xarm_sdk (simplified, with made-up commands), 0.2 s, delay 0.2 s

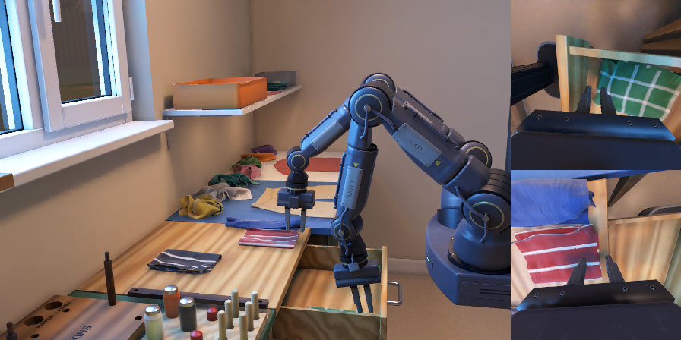R 565 -135 807, 5 0 -100, -100 1 -5, 36. L 335 154 705, -21 0 -98, 98 0 -21, 16. Base. Camera 290 1355 1353, 25 -94 -23, -97 -25 -4
right.set_servo_cartesian([564.7, -134.8, 807.5, -177.1, -0.1, -90.5])
right.set_gripper_position(276)
left.set_servo_cartesian([334.6, 154.4, 704.9, -167.9, -0.3, 90.2])
left.set_gripper_position(127)
base.move(0.0, 0.0, 0.0)

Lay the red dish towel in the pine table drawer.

right.set_servo_cartesian([564.7, -134.6, 807.3, -177.1, -0.1, -90.5])
left.set_servo_cartesian([337.6, 153.9, 724.5, -169.2, -0.2, 90.3])
base.move(-0.1, 0.0, 0.0)
